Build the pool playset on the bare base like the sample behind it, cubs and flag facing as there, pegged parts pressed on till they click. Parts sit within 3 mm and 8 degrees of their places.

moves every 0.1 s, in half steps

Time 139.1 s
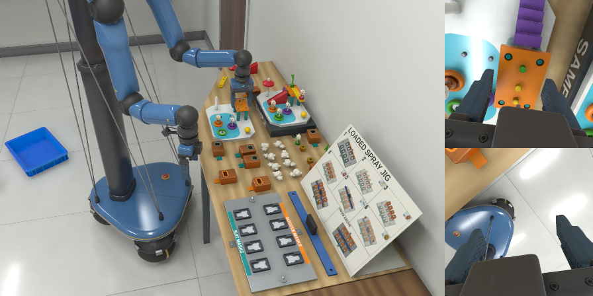C540 R472752517500600500477500403094e415715568 L523757628500600500598500518065e454709667

L500492502
L501482506500502500500
L502474518500508500500
L504472539502518500500
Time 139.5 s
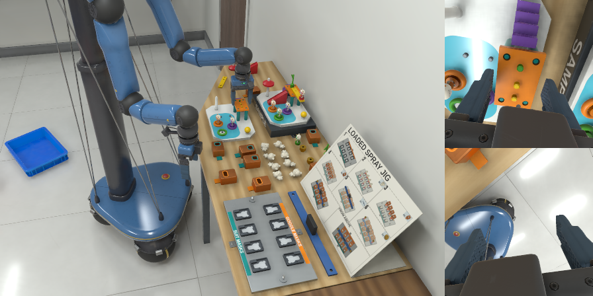C540 R472752517500600500477500403094e415715568 L524753630500600500599500515065e454709667

L509482567504530500500
L514494594504540500500
L516500610504546500500
L517500619504552498474
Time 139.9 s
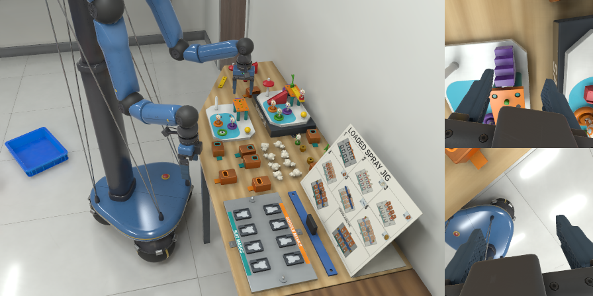C540 R472752517500600500477500403094e415715568 L527751649500600502599500486065e453710673

L519500621506554499500
L519500623506554499500
L519500621504552496500
L519500621504552496500
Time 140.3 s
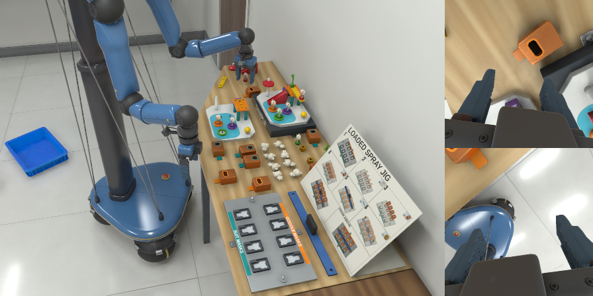C540 R472752517500600500477500403094e415715568 L531751676503600504586499448054e451711680

L519500623506554497500
L519500621506554497500
L519500621504554496500
L521500621503554494500
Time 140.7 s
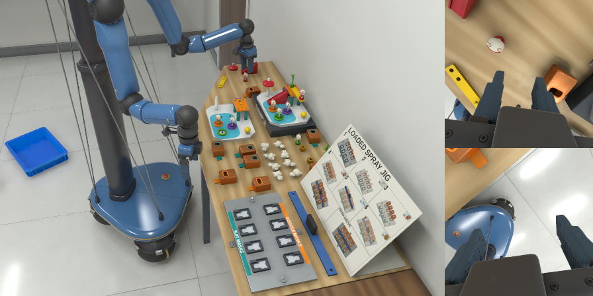C540 R472752517500600500477500403094e415715568 L535751703508600505558500418039e453711687

L519504619503552494500
L518510613504550496500
L516514596504542496500
L514516574502534496500
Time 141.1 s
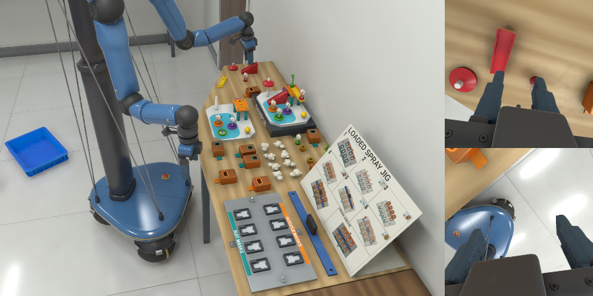C540 R472752517500600500477500403094e415715568 L538753727512599503525500403039e458708696

L509512545500522498500
L504506521500510498500
L501502506
hold
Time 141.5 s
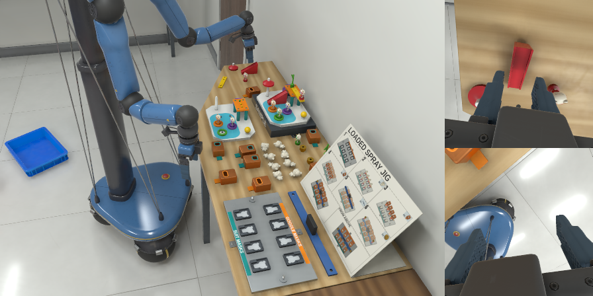C540 R472752517500600500477500403094e415715568 L540755734514599501514499401039e459707699

L500500500
hold
hold
L500504500
L502510500
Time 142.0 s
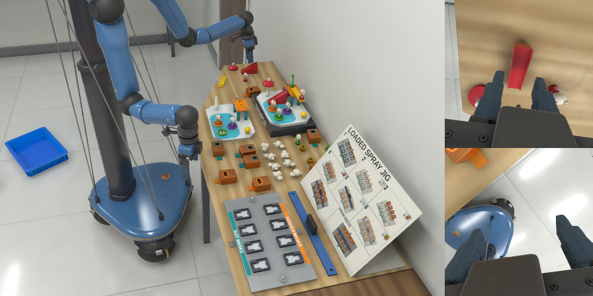C540 R472752517500600500477500403094e415715568 L540756734514599502515500401039e459707699

L502526500
L504540500500498500500
L506546501
L508542501
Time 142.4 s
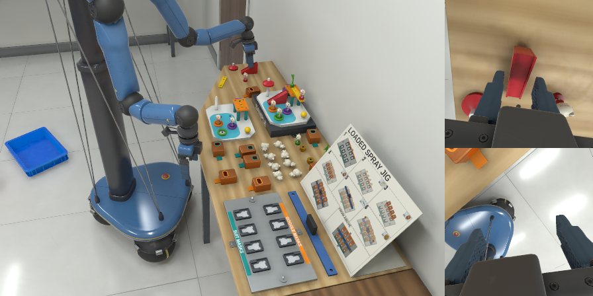C540 R472752517500600500477500403094e415715568 L541764734514599502515500401039e460707699

L504530500
L500516500
hold
L500500500
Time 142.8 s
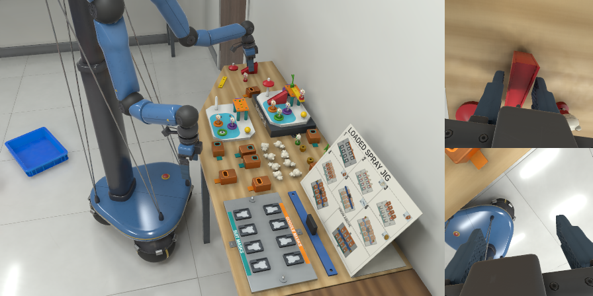C540 R472752517500600500477500403094e415715568 L541768734514599502515500401039e461706699

L500500500500500500461
hold
hold
hold
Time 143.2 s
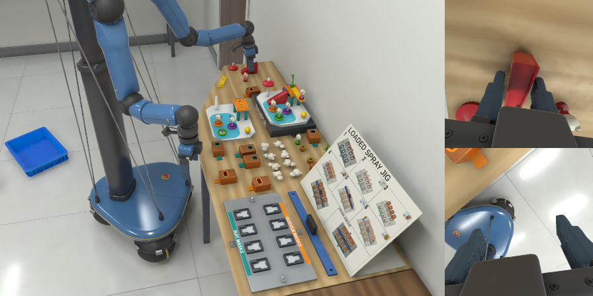C540 R472752517500600500477500403094e415715568 L541768734514599502515500401037e461706699

hold
hold
hold
hold
L500492500
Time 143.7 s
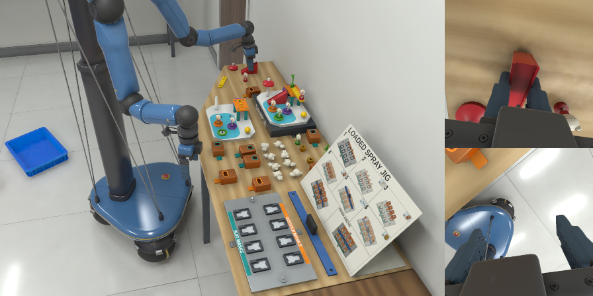C540 R472752517500600500477500403094e415715568 L541768734514599502515500401025e461706699

L500480498
L497458492
L494436481
L487420456
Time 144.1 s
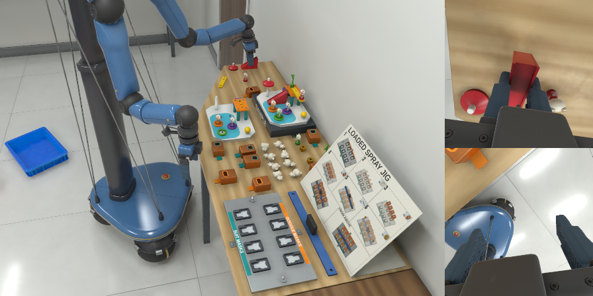C540 R472752517500600500477500403094e415715568 L540757731514599502515500401025e460707698

L475414429
L466422402
L462434383
L461458377500498502500
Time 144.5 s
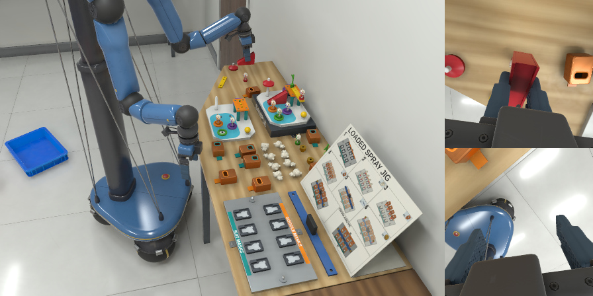C540 R472752517500600500477500403094e415715568 L533741708514599503516500401025e453711691

L459482375
L459496375
L459500375498500500500
L459500375
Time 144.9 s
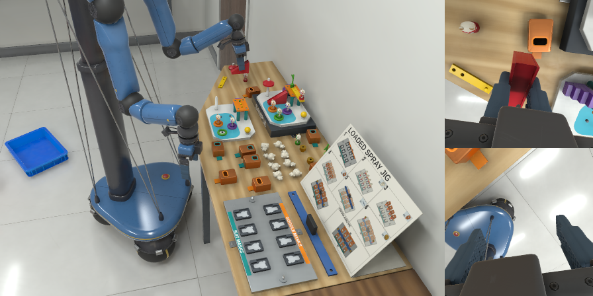C540 R472752517500600500477500403094e415715568 L524740681514599503517500401025e444713683

L459500375
L459502375
L459502373498498502500
L459502373
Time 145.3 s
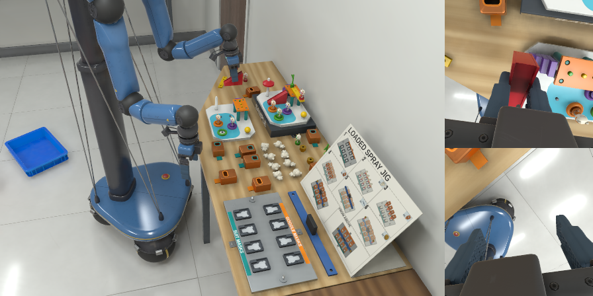C540 R472752517500600500477500403094e415715568 L515740654514599503517500402025e439714678

L461502375
L462508383
L465520396
L476544425
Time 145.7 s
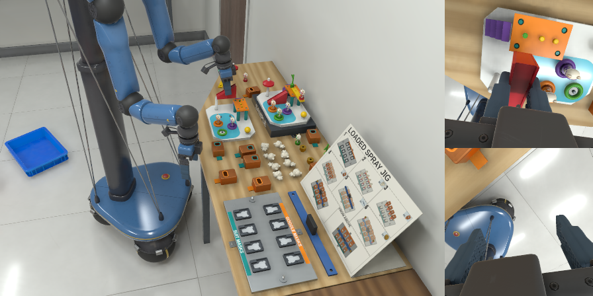C540 R472752517500600500477500403094e415715568 L508743630513599503517500402025e440714673

L485566454
L492576479
L497572494
L500550498500498498500
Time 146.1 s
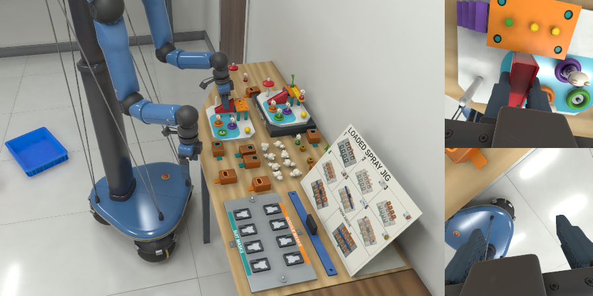C540 R472752517500600500477500403094e415715568 L506758626513599502518500402025e437714673

L500526500
L500510500500500500500
hold
hold
hold
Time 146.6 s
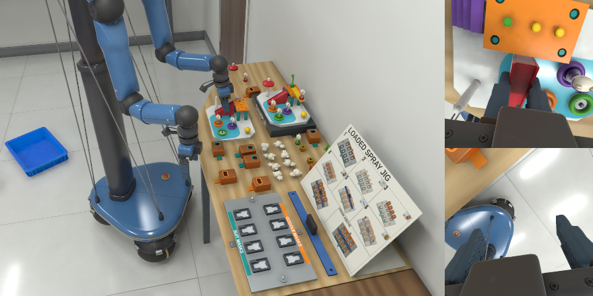C540 R472752517500600500477500403094e415715568 L506760626513599502518500402025e437714673

L500504500
L500508502
L500512502
L500512500
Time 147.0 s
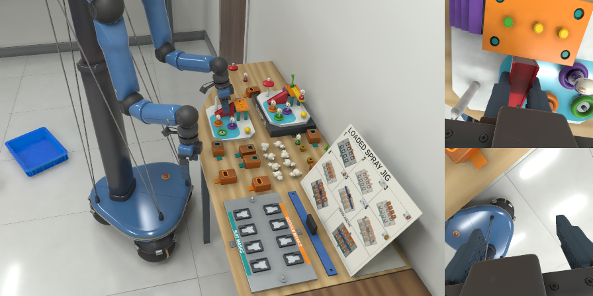C540 R472752517500600500477500403094e415715568 L506763626513599502518500402025e436714674

L500512500
L498514500
L500514500
L500512500
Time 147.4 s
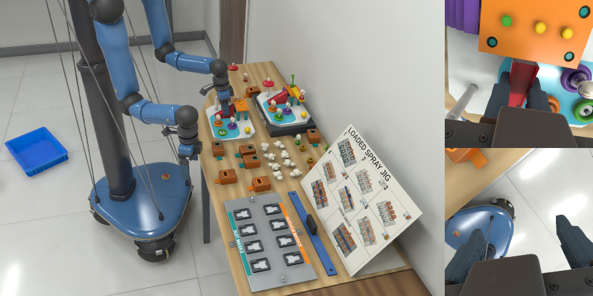C540 R472751517500600500477500403094e415715568 L506765626513599502518500402025e436714674

L500512500
hold
L500506500
L500500500
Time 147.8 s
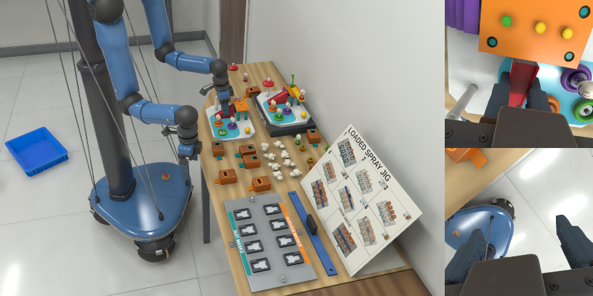C540 R472752517500600500477500403094e415715568 L506765626513599502518500402025e436714674

L500498500
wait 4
L500496500
hold
hold
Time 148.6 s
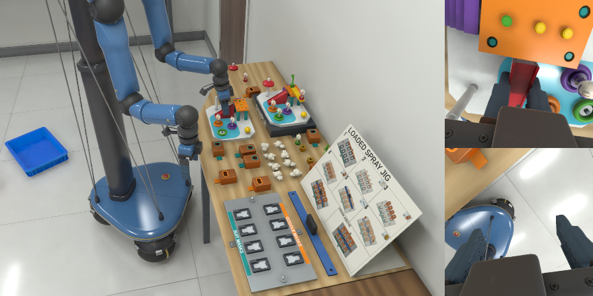C540 R472752517500600500477500403094e415715568 L506765626513599502518500402025e436714674

L500496500500500500510
hold
hold
hold
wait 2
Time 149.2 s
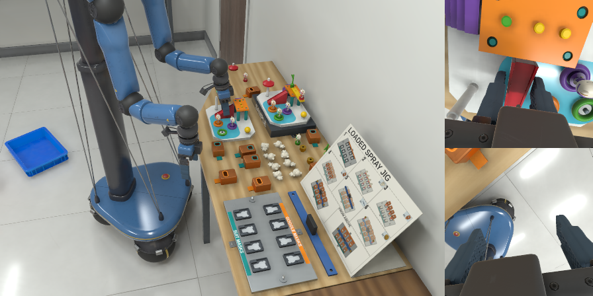C540 R472752517500600500477500403094e415715568 L506764626513599502518500402035e436714674

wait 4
L498502500
hold
hold
hold
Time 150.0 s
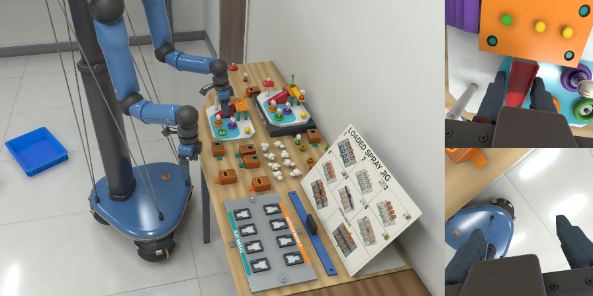C540 R472752517500600500477500403094e415715568 L506764626513599502518500402035e436714674

L500492502
L500480502
L500456502
L499438506500496500500
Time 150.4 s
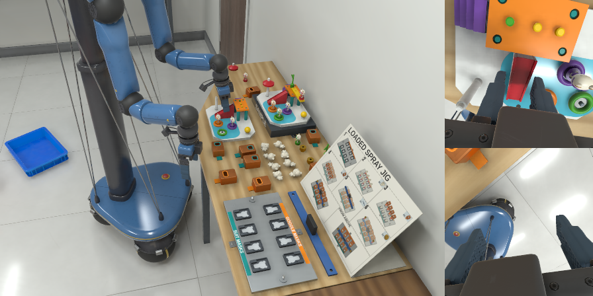C540 R472752517500600500477500403094e415715568 L506757626514599502518500402035e436714674

L499438526500490500500
L501450550500482502500
L499470584500470504500
L498490612499460506500
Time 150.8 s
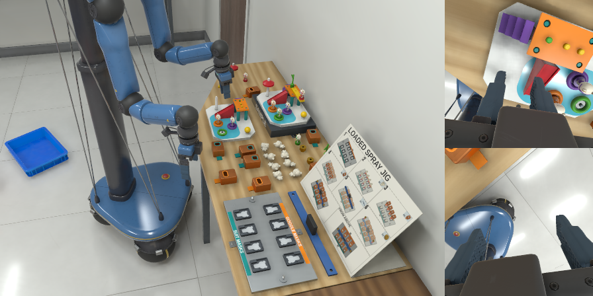C540 R472752517500600500477500403094e415715568 L506749637512599503532499405035e435715676

L499500627497456506500
L500502631497452506500
L500510633497452506500
L498518633498452504500
